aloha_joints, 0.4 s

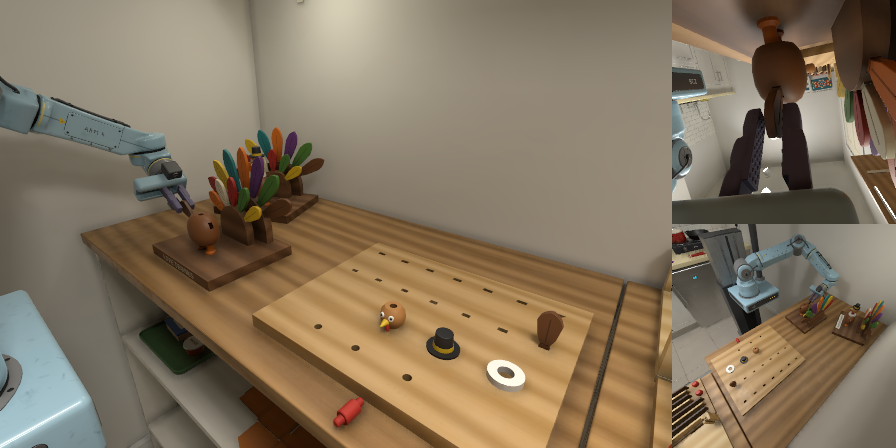R joints -75 72 -59 82 -23 96 86, 485 259 109, -3 -85 -52, 100 -3 0, 16. Torso joints 575. Base. Camera 145 -482 363, 69 62 -38, 66 -75 -1
[-1.302, 1.262, -1.022, 1.432, -0.403, 1.683, 1.506, 0.22, 0.575, 0.000, 0.000, 0.000]

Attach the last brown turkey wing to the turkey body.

[-1.292, 1.182, -1.047, 1.351, -0.504, 1.823, 1.408, 0.26, 0.575, 0.000, 0.000, 0.000]
